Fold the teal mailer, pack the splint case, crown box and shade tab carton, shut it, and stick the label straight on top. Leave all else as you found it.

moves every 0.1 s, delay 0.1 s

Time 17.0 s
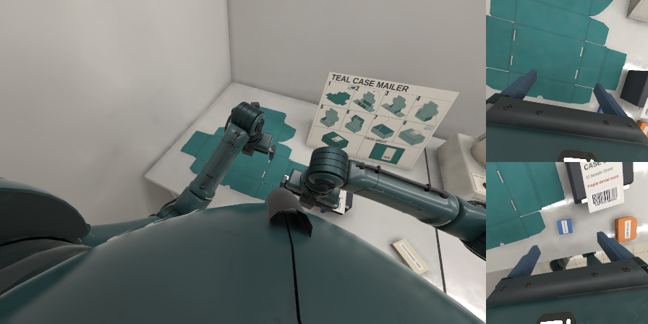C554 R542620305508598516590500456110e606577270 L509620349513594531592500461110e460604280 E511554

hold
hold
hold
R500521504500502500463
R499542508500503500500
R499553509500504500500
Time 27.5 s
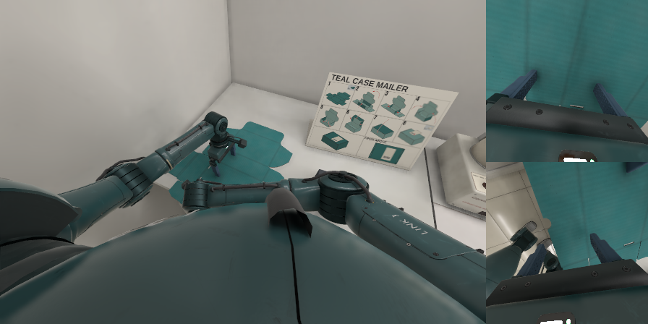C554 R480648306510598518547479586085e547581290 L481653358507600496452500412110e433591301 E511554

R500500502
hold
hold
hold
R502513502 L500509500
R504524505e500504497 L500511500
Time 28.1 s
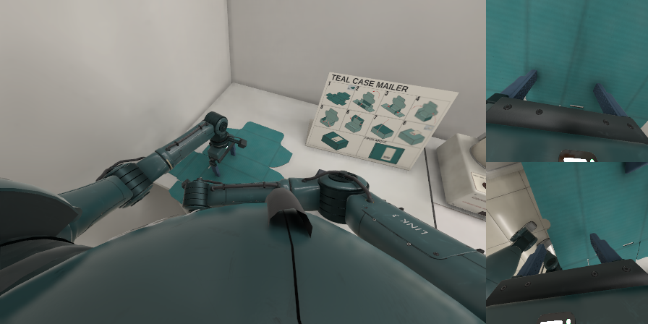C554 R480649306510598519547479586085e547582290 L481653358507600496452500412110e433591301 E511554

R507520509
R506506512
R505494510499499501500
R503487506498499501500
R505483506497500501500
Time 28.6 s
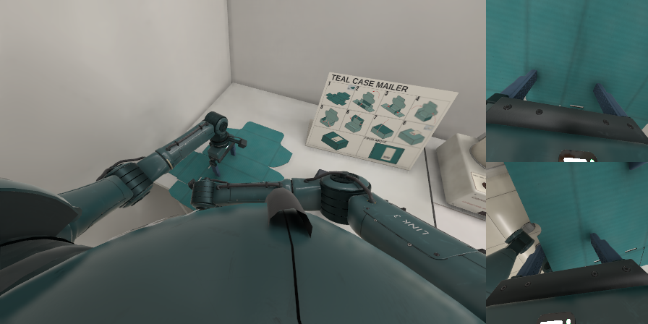C554 R482652310509598517546481587086e549581291 L481653359507600496452500412110e433591302 E511554

R507480507496501502500
R510478510497501502500
R513478513498500501500
R516480517498500501500
R518483520498500501460
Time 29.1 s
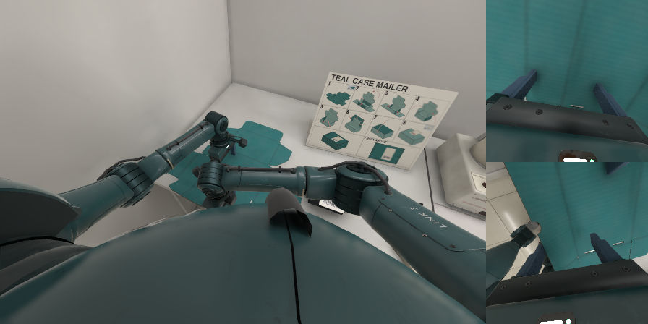C554 R487641314506599512547487587087e556577294 L482653359508600496453500412109e433591302 E511554

R519490523497499501500
R520499525497498500500
R518505527498499500500
R516509525
R512511521
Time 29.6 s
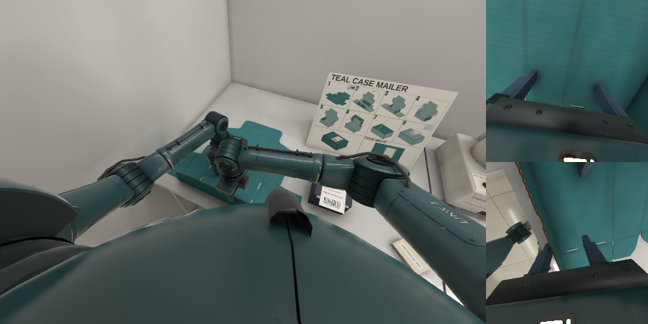C554 R495640325503600507545492589048e562574295 L481653359508600496453500412109e433591302 E511554

R509514516
R506516510
R503516505501500499493
R502511502
Re499499501
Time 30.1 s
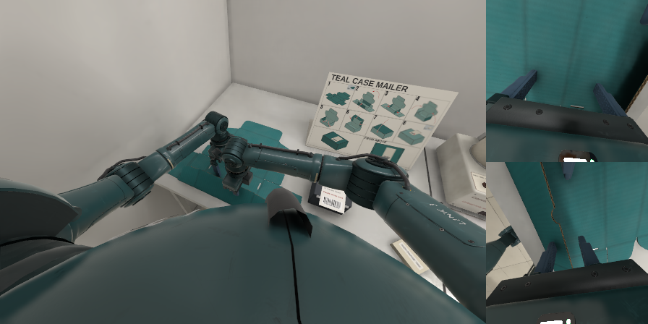C554 R497644329503600508545492589041e561575295 L481653359508600496453500412109e433591302 E511554

hold
R502505501
R498497495
R494486487
R492470479500500499500
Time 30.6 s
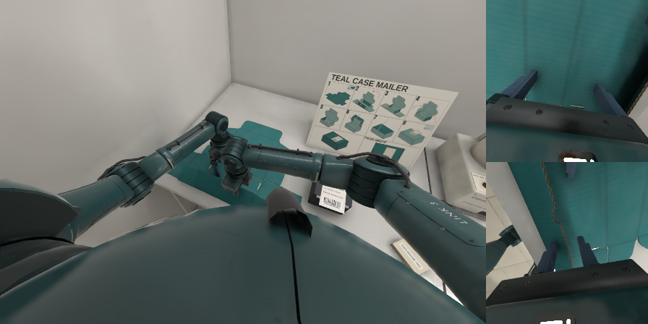C554 R496642326503600508545491589040e562574295 L482653359508600496453500412109e433591302 E511554

R494460475500503500460
R502470471501518501500
R509487467501534502500
R513498464501543503500e516519486
R513499464501544503500e515520483
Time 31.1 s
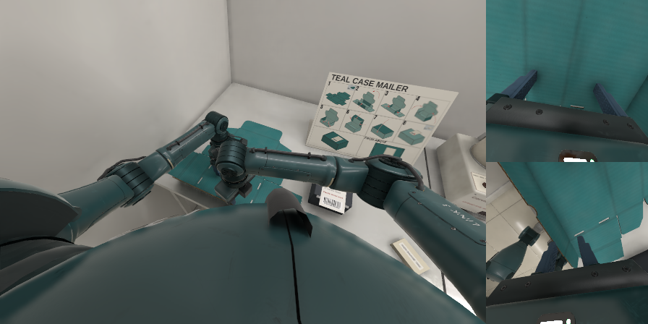C554 R497630312503600508571492570040e567575294 L481653359508600496453500412109e433591302 E511554

R513499465501544503500e513522481
R513500465501545503500
R513501466501545503500e512522479
R512504468501544503500e513509488
R510519477501542503500e512506490
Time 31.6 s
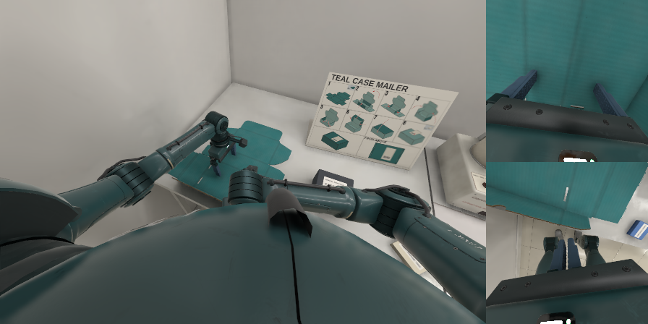C554 R504630292504600508599497490000e575587283 L481653359508600496453500412109e433591302 E511554

R508531487501539503500e510513483
R505525495500525502500
R501510499
R499502502500501500500
hold
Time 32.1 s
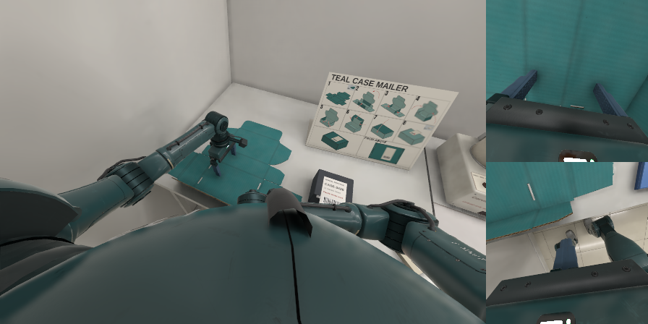C554 R506639288504600508589500455000e578591278 L482653359508600496453500412109e433591302 E511554

R500504501
R503524505503499498500
R507543512506498496500
R509530522507498496500
R511504531505499498500e506491508
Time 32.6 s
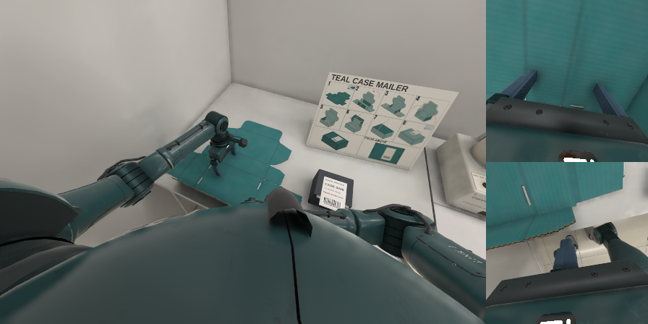C554 R508650291507599513590499456000e578592276 L482653359508600496453500412109e433591302 E511554

R516496534502500502500e516486508
R520502533499500505500e523487502
R516505535497500508500
R506503538496500511500
R492501538495499511500
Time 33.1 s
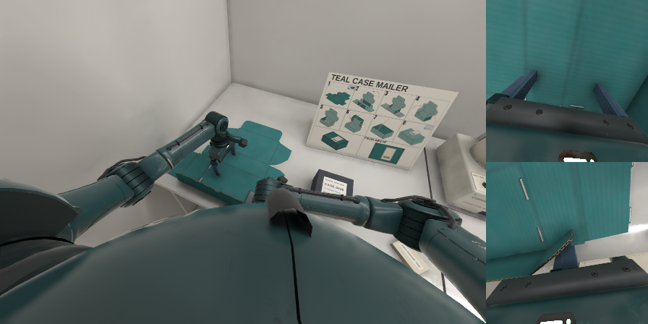C554 R516651310498599513590508456000e586587278 L481653359508600496453500412109e433591302 E511554

R481500535495499510500
R470500526492499507500
R464500516489499503500
R461499502487499499500e455496518
R463499492487500497500e456496514
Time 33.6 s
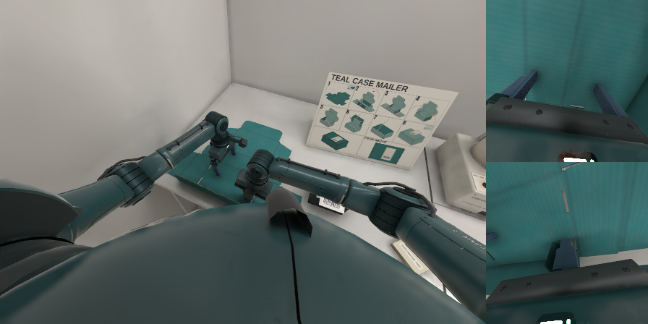C554 R501650321488599496589509456000e571585286 L481653359508600496453500412109e433591301 E511554

R477500492492500497500
R495501498498500499500
R522502506508500503500
R544501510515501505540
R558498510512501501540
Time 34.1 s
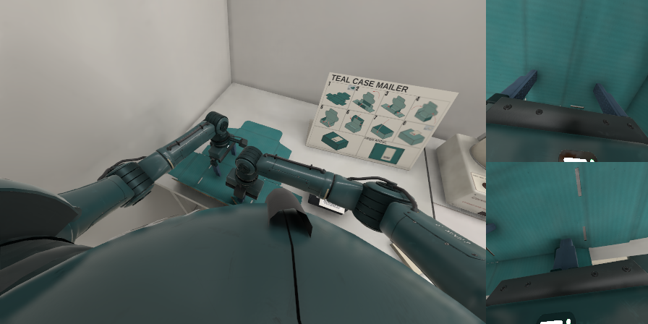C554 R504650321487599500589511456000e575585285 L482654359508600496453500412109e433591301 E511554

R557495512505500496540e543488492
R547496526500500495540
R538499541499500497540
R531503550499500499540
R525507548499500499540
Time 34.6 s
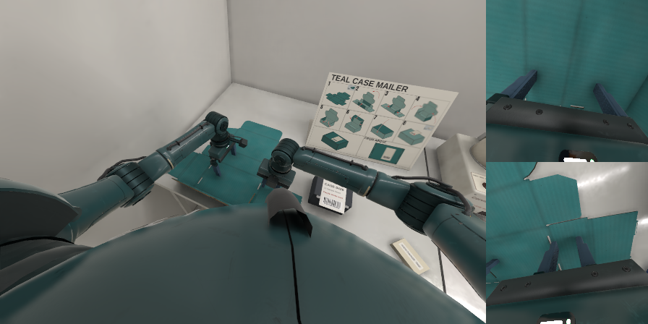C554 R527649336492600504590509457043e586580285 L481654359508600496453500412109e433591301 E511554

R514512531500500500535
R505515512500500500500
R500511502
R500506500
L497511498500501500500
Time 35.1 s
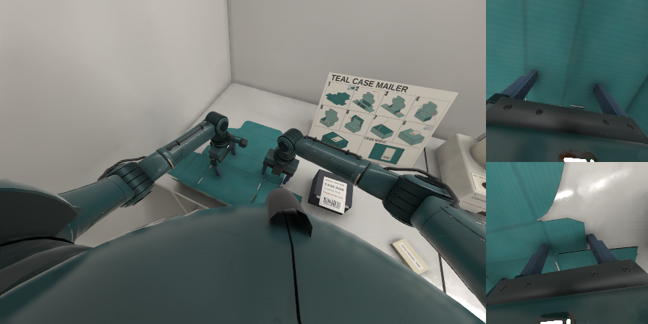C554 R531652345492600504590509457078e581579287 L482654359508600496453500412109e433591302 E511554

hold
hold
R497504502
R492502505
R492499505
R494496503500500500500 L497511498
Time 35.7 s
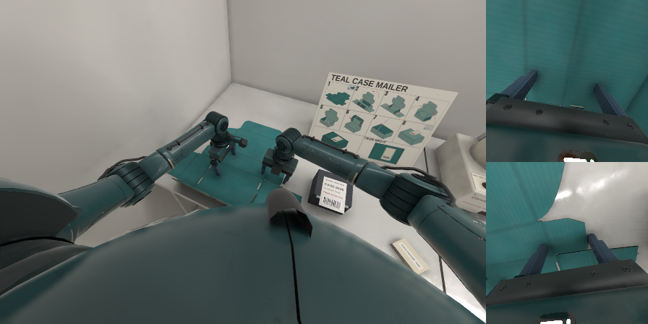C554 R529652345494600503590507456080e579579288 L481654359507600496453500412109e433591302 E511554

R493491503498500496500
R492489504495500490500
R490488505493499486500
R488488505493499484500
R487489506493499484500
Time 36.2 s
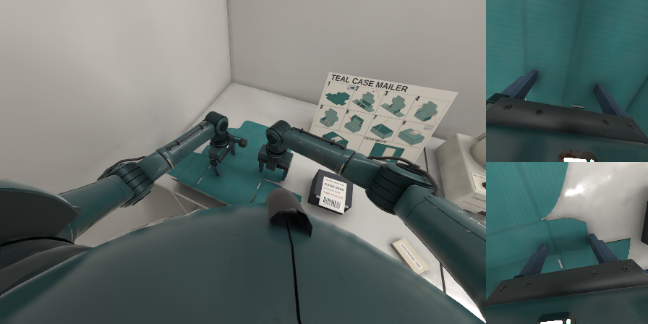C554 R528648346510599495589489456080e566574295 L481654359507600496453500412109e433591302 E511554

R487491506493500486500
R494497502498500496500
R503503498504499507500e529502498
R510507494506500513500
R511507494506500514500
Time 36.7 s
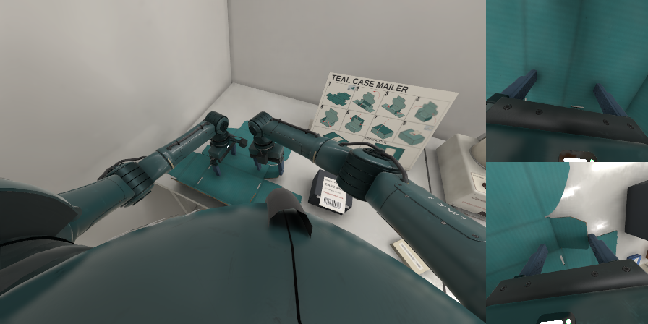C554 R527645347521597490587476457079e560572297 L481654359507600496453500412109e433591302 E511554

R507515496507500516500
R503521499508500516500
R497516502506501513500
R493504505504500508500
R490491505502500504500
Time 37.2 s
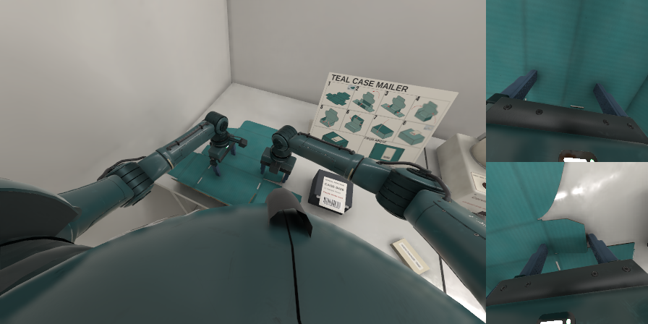C554 R529652345496600502590505456078e578578289 L481654359507600496453500412109e433591302 E511554

R489483506
R484479508
R481480510500500501460
R480484510
R481489510
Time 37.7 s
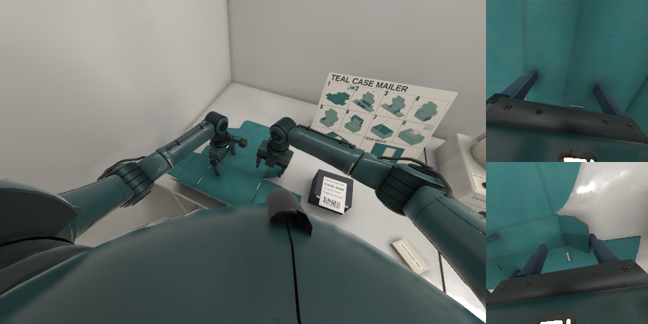C554 R524644348493600504589508456079e576575292 L481654359507600496453500412109e433591302 E511554

R479492510501500502500
R478494511502500504500
R479499511503500507500
R481506510505500509500
R486514508505500510500
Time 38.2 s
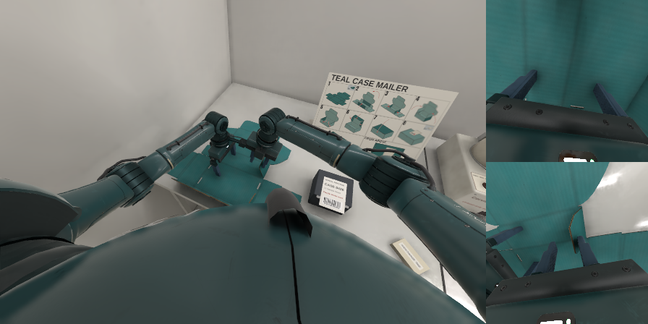C554 R512640353485599507588517456040e569575294 L481654359507600496453500412109e433591302 E511554

R489517506505500511500
R492519505505500509500e503510493
R493518504504500507500
R496512503502500504500
R499503501500500501500
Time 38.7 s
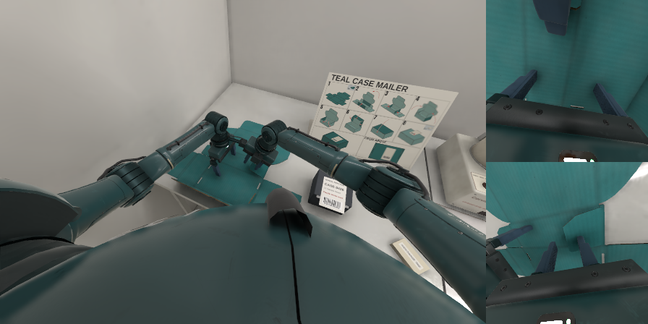C554 R507648356470594515585533459040e569580291 L481654359507600496453500412110e433591302 E511554

R506491498497500495500
R513481494495500490500
R523477490494500487500
R529479487493500487500
R529478488494500489500
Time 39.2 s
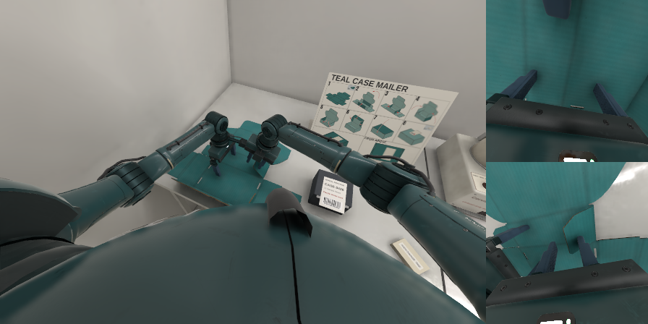C554 R514640353483598509588519457040e573575293 L481654359507600496453500412110e433591302 E511554

R523477489495496490540 L497507497500501499460
R509480489497479491540 L493488491500499499460
R494485489498460493540e496484509 L488466486500497500460
R485490490500449496540e492485510 L485447485501497500460
R483495493501447497540 L482446483500495500460
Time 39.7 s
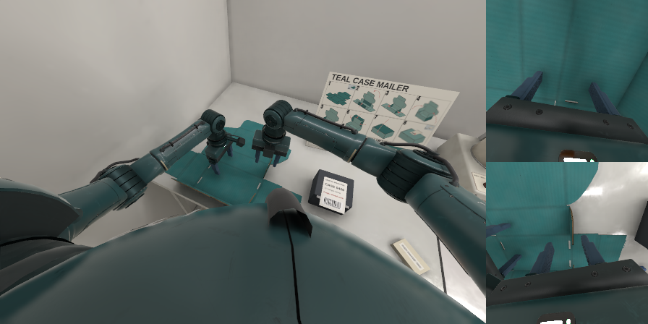C554 R519630346497600501600503493062e575567296 L478645355507600496455500411081e425591299 E511554

R481503497503447499540 L472461477500483500460
R479509501503447502534 L462477471500470500460e465509469
R478515502504447503500 L454491467500459500460
R479522502504450503500 L451497467500454500460
R486540502503465502500 L449501466500452500460e456498454
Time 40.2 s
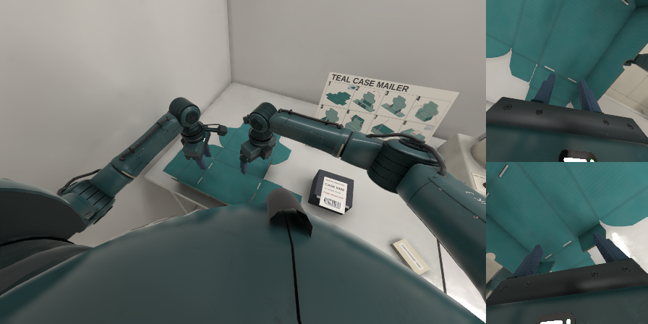C554 R509634345495600503564501577107e568567298 L461630341508600501500501400036e407594283 E511554

R493554501502483501500 L449501465500452500500e457493452
R498548499 L451502466500452500500
R499530499 L455507469499453500500
R500513500 L467524480499458499500
L482540491499464499500
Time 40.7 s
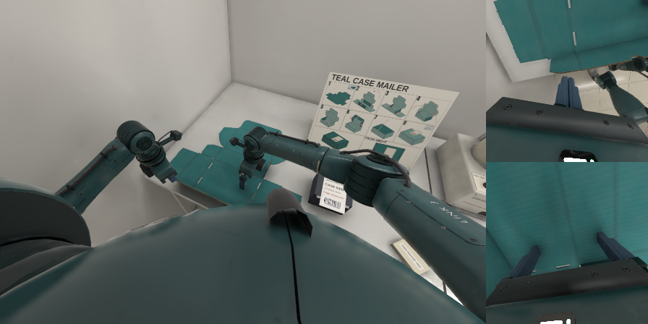C554 R506653346493600504544499590109e560574295 L436632325505600508575501434000e392592258 E511554

L493533498499478499500
L498514501499492500500
R500508500500500501500
hold
hold
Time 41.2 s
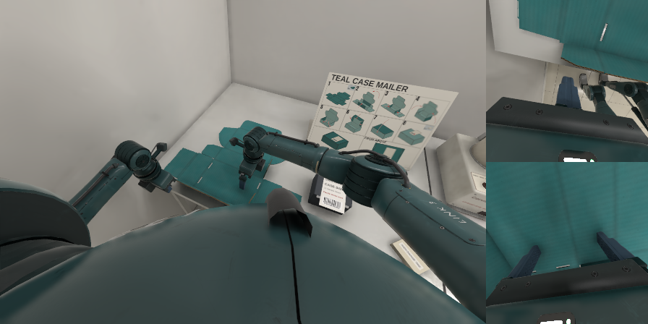C554 R506653346493600504544499590109e561574295 L433642324504600508590500456000e395595254 E511554

hold
hold
hold
L500500502
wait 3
R500509500 L500521503504499498500
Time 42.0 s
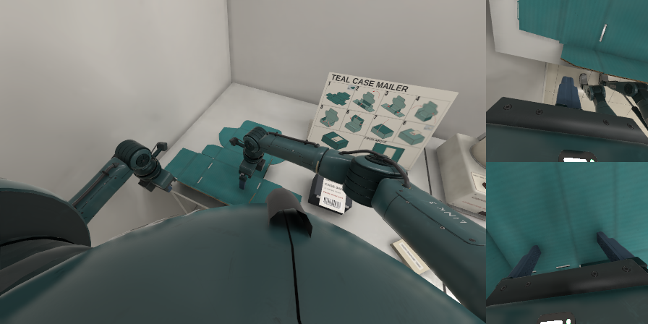C554 R506652346493600504544499590109e561574295 L434642324504600508590500456000e395595255 E511554

R500510500 L502537507507499497500
L510526515506499497500
L517502526505500497500
L516496534500500498500
L513503536495501498500
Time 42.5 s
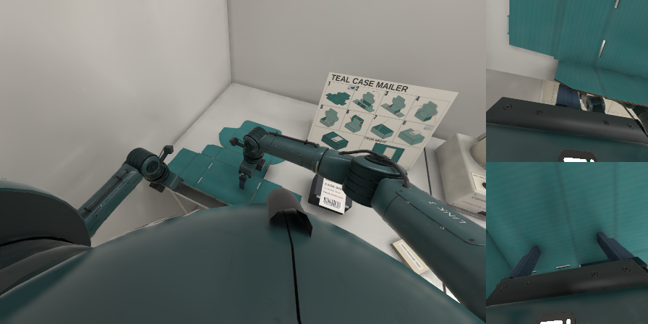C554 R506653347493600504544499590109e560574295 L439650333509598516590499457000e401599258 E511554

L517505534491501497500
L525503528490501497500
L534500518489501497500
L539500506489500498500
L539500493490500502500
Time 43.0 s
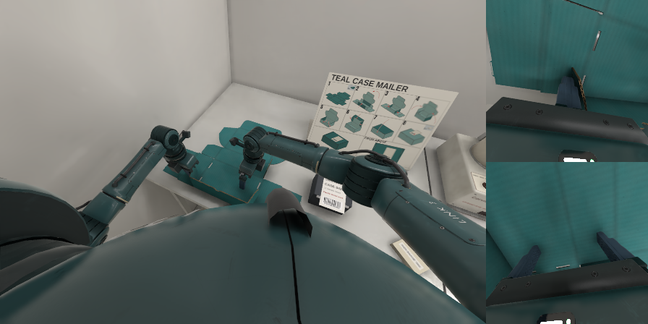C554 R506652347493600504544499590109e560574295 L453651344513599498589487457000e415601278 E511554

L534501483491501507500
L525501473493501511500
L516501468495500512500
L507502477497500508500
L500502495499500502500
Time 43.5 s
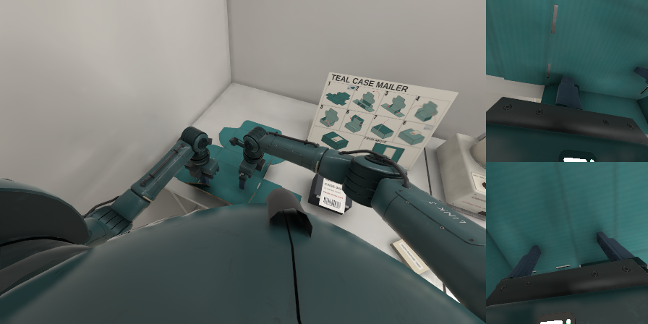C554 R506652347493600504544499590109e560574295 L464651332498599487590496457000e423604279 E511554

L489501521502500492500
L479500541505499485540
L472497552506499490540
L474495554506500498540
L490495556504500502540
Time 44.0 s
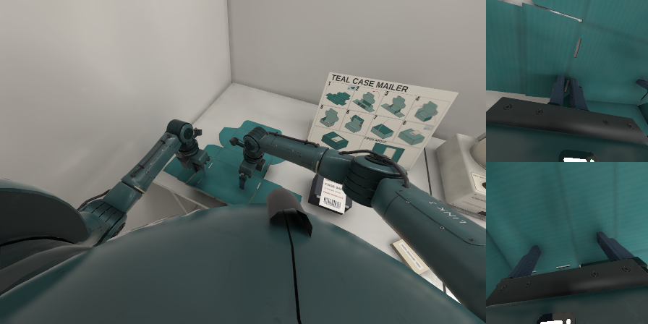C554 R506652347493600504544499590109e561574295 L455650351510599494589488457022e419599286 E511554

L508498555502500502540
L520502553501500501540
L522506549501500501538
L516510534
L507514516
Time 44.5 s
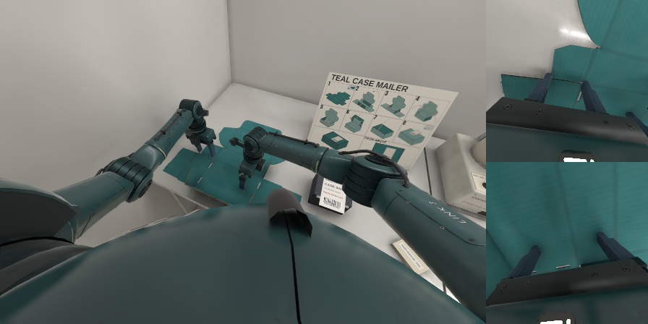C554 R506652346493600504544499590109e560574295 L461651375508600496590491457067e436586306 E511554

L501513504
hold
hold
L505504498
L510502496
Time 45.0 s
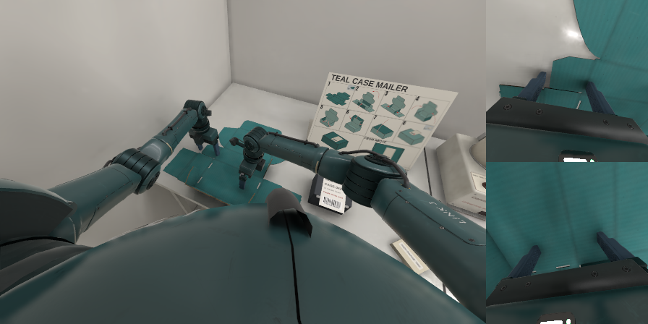C554 R506653347493600504544499590109e560574295 L462653376507600497590492457078e438586307 E511554

L510500496
L505496498500500500500
L504493498502500505500
L506491498505500510500
L508491497507500514500
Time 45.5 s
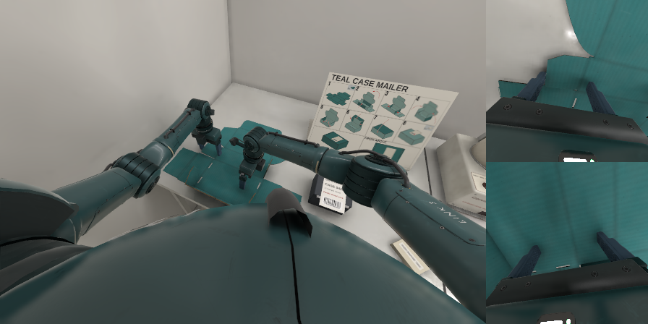C554 R506652346493600504544499590109e561574295 L464650375499600501590502457079e438588305 E511554

L510490496507500515500
L511491495507500516500
L511494495506500514500
L504499498502500504500
L496504503496501493500
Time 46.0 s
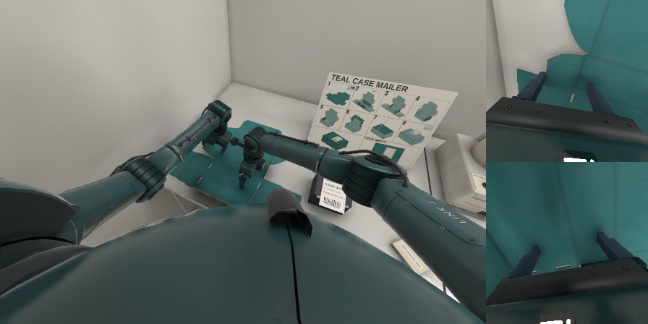C554 R506652347493600504544499590109e560574295 L467645373474596513586529459079e440590304 E511554

L489507506493500487500
L488507507493500486500
L492515505493500485500
L497522502492500484500
L503516499493500487500
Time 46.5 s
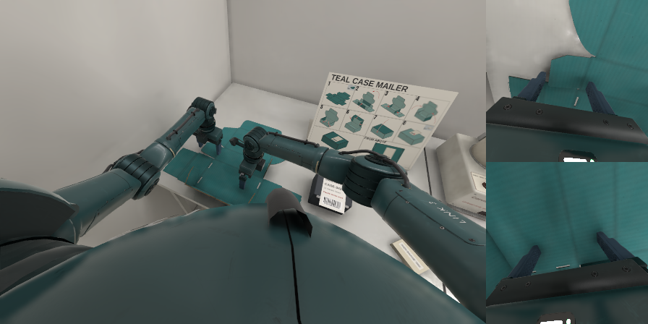C554 R506652347493600504544499590109e560574295 L463652375500600500590500457078e438588306 E511554

L507503498496500492500
L509491497
L510484495
L515481493500500499500
L518482491499500499461
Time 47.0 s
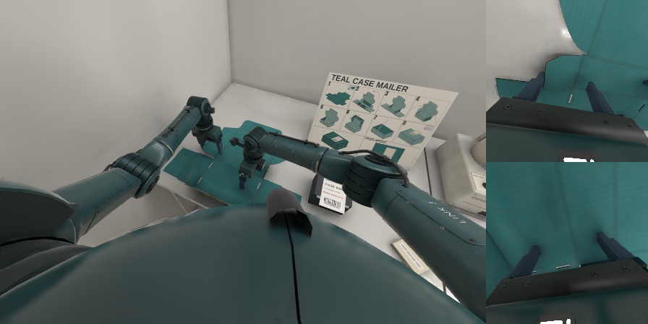C554 R506653347493600504544499590109e561574295 L466648374507600497590492457079e438588306 E511554

L519486491
L519490491
L520493491499500498500
L521495491498500496500
L521500491496500493500
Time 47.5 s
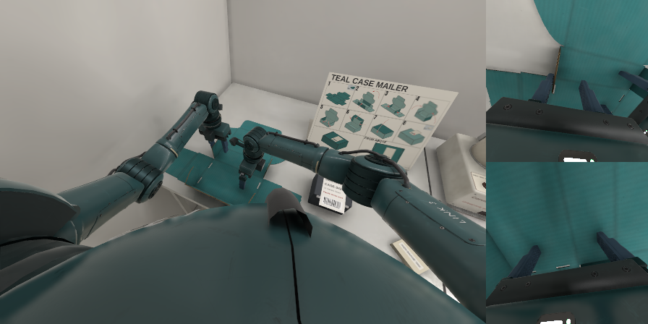C554 R506652347493600504544499590109e560574295 L477641368510599495590489457041e440590303 E511554

L519506492495500491500
L514514494494500489500
L511518496495500489500
L508520497495500491500
L507518497496500493500
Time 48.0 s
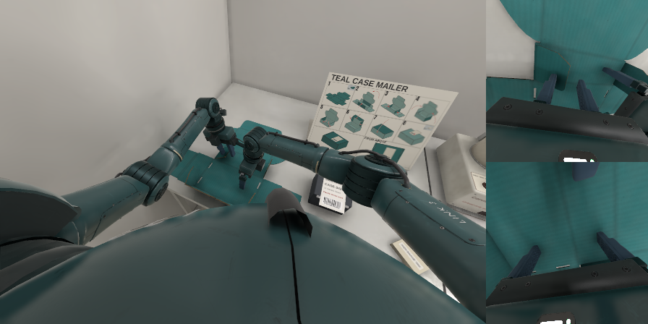C554 R506652347493600504544499590109e560574295 L484647365527595487586470459040e443591302 E511554

L504511499498500496500
L500504501500500499500
L494491504503500505500
L486481508505500510500
L477478512506500513500
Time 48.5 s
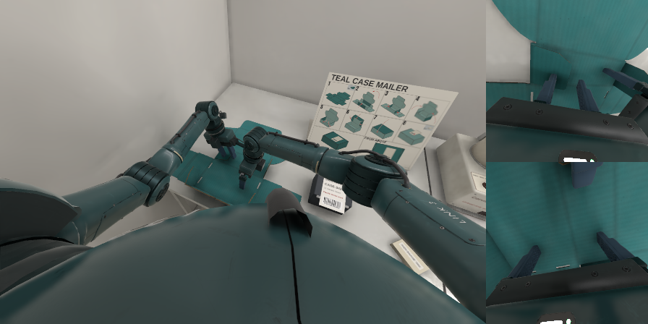C554 R506652347493600504544499590109e560574295 L484646365526596488586471459040e443591302 E511554

L471479515506500513500
L472478515505500511500
L476477513504503509540
L481482508504517507540
R498509499499500500491 L485488504504533505540
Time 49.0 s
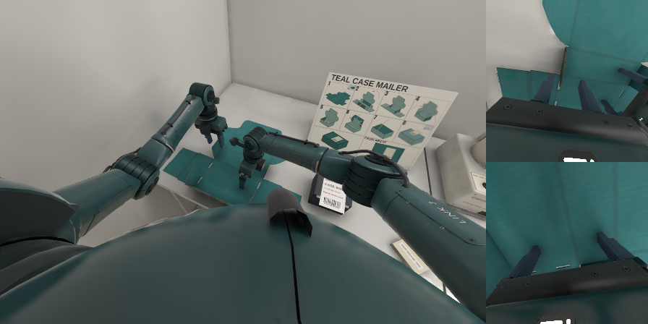C554 R506652347493600504544499590109e560574295 L470633371505600498586494449055e436587306 E511554

R483500494 L490494502503542503540
R465491489499500500500e478495504 L494496502503544501540
R447490484499499499500 L497498502502544498537
R445495485499500498500 L500498502502544496500
R462508488 L503501503501543496500
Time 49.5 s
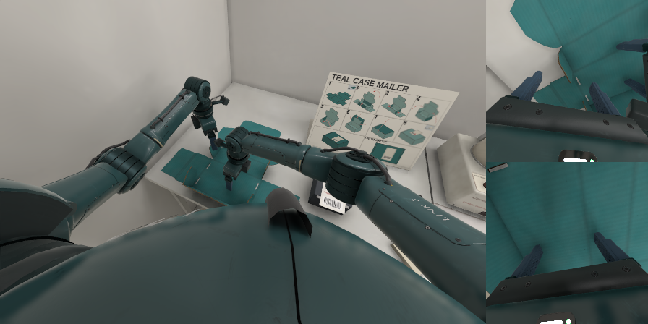C554 R490650341495600502543500590100e551573296 L467631372504600499532498405095e430585306 E511554

R486516496500500499500 L504502503501543496500
R500513500 L505502503500543495500
L504502502500541495500
L502503502500526496500
hold
